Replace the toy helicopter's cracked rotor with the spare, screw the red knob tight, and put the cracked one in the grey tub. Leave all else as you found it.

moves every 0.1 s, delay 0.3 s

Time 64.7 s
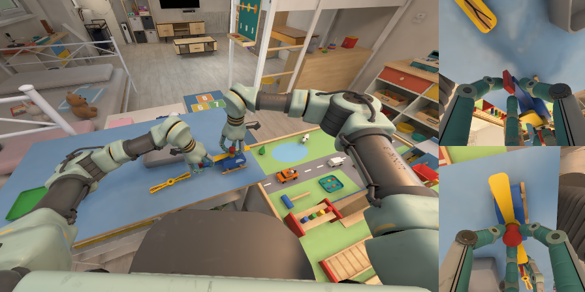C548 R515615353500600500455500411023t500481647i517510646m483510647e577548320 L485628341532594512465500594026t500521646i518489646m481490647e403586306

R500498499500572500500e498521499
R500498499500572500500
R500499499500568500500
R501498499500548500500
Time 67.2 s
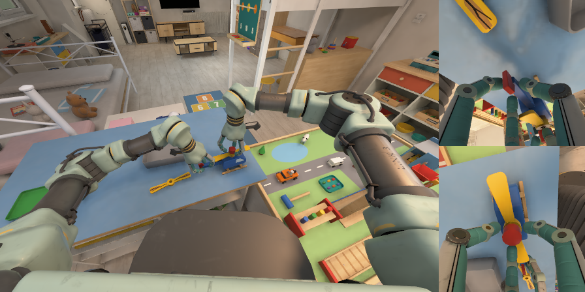C548 R513620353500600500473500404040t500472646i524514646m475514647e574552320 L484633341532594512466500594026t500521646i518489646m481490647e401590307

R500498499500426500500
R500498499500425501500
R501498499500425501500
R501499499500425500500
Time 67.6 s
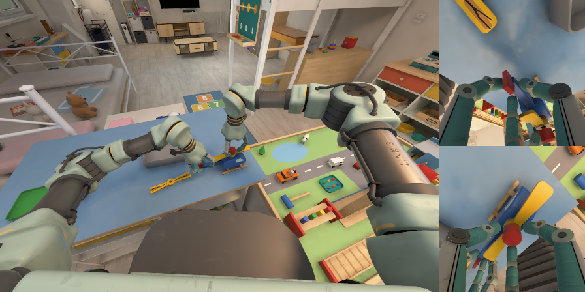C548 R513620353501600500557499418040t500472646i524514646m475514647e573547320 L484633341532594512466500594026t500521646i518489646m481490647e401590307

R501499499500425500500
R500499498500425500500
R500498499500425500500
R500498498500425500500
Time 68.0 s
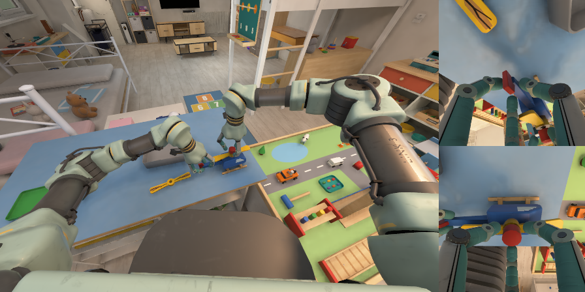C548 R513620354500600500600500493040t500472646i524514646m475514647e573543320 L484633341532594512466500594026t500521646i518489646m481490647e401590307

R501499499500439500500
R501499499500462500500
hold
hold
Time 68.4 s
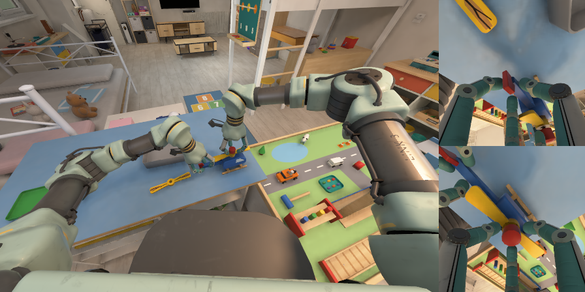C548 R513620353501600500562500578040t500472646i524514646m475514647e571539320 L483633341532594512466500594026t500521646i518489646m481490647e401590307

hold
hold
Rt500504500i497498500m504498500
R501499498t500505500i496498500m504497500
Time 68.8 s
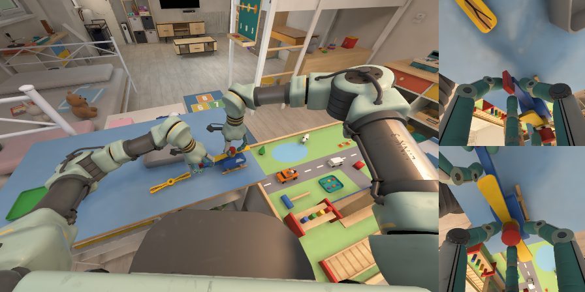C548 R513620354501600500550500586040t500472646i524514646m475514647e571539320 L484633341532594512466500594026t500521646i518489646m481490647e401590307

Rt500505500i496498500m504497500
Rt500505500i496498500m504497500
Rt500505500i496498500m505498500
Rt500499500i496498500m505498500
Rt500501500i500499500m501500500
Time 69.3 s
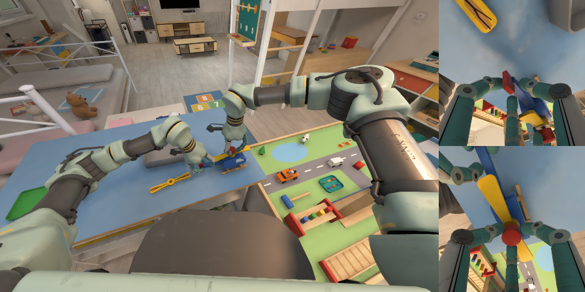C548 R513620354501600500551500586031t500478646i520512646m479512647e571539320 L484633341532594512466500594026t500521646i518489646m481490647e401590307

Rt500505498i495497498m505497497
Rt500510496i491495495m509494495
Rt500511495i488493493m512492493
R501498499500504500500i488494494m512493494
R501498499500523500500i489494495
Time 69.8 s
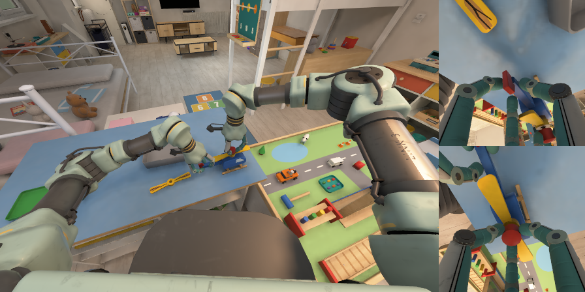C548 R513620354501600500551500586026t500479647i518510647m482510647e571539320 L484633341532594512466500594026t500521646i518489646m481490647e401590307

R501498498500546500500e502511501
R500498498500563500500
R500498498500570500500
R500498499501571500500
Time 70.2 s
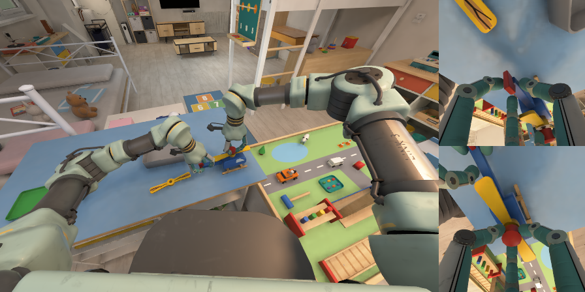C548 R513620353501600500563500578024t500480646i517510646m483510646e571539320 L484633341532594512466500594026t500521646i518489646m481490647e401590307

R500498499501572500500
R500499499501572500500
R500499499500572500500m511492494
R501499499500572500500
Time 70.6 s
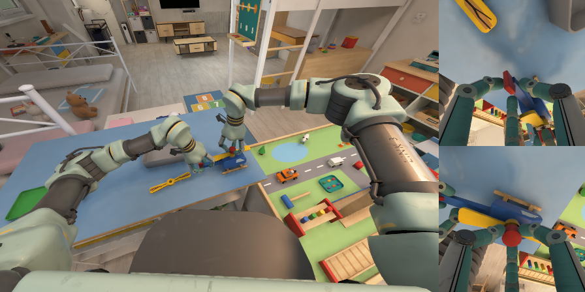C548 R515616353501600500600499509024t500480646i517510646m483510646e574538320 L485628341532594512465500594026t500521646i518489646m481490647e403586306

R501498499500572500500
R501499499500572500500
R500498499501572500500
R500498499501572500500
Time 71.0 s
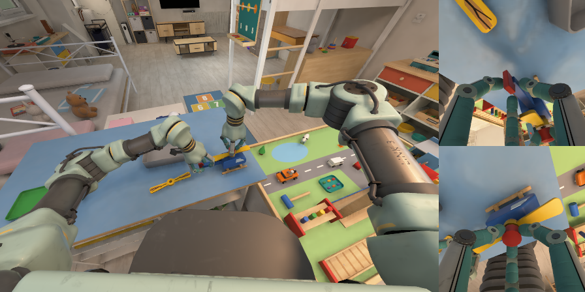C548 R515616353500600499564499424024t500480646i517510646m483510646e575543320 L485628341532594512465500594026t500521646i518489646m481490647e403586306

R500499498500571500500
R501498498500571500500
R501499498500572500500
R501499499500572500500
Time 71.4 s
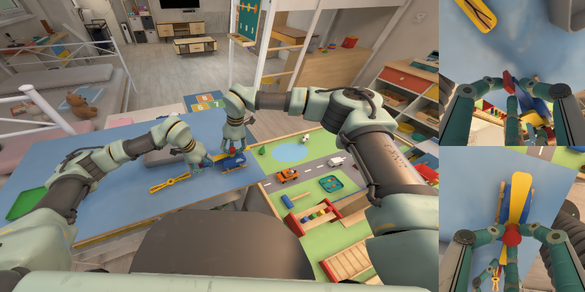C548 R515616353500600500485500401024t500480646i517510646m483510646e576547320 L485628341532594512465500594026t500521646i518489646m481490647e403586306

R500499499500572500500
R500499499500572500500e499521499
R500499498500572500500m511491494
R501499498500572500500
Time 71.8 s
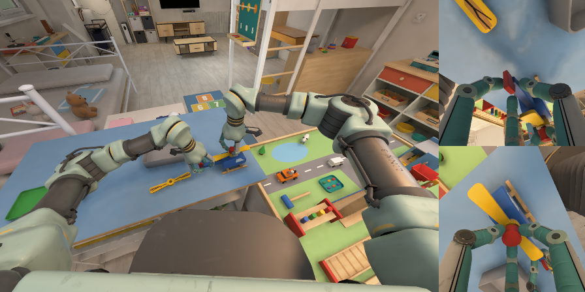C548 R515616353500600500416500446024t500480646i517510646m483510646e577551320 L485628341532594512465500594026t500521646i518489646m481490647e403586306

R501499498500568500500
R501499499501548500500
R500498499501525500500
hold
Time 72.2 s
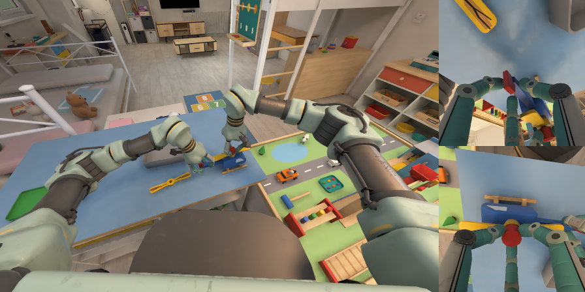C548 R513621353500600500404500528024t500480646i517510646m483510646e575563319 L483633341532594512466500594026t500521646i518489646m481490647e401590307

R500498499500502500500
hold
hold
hold
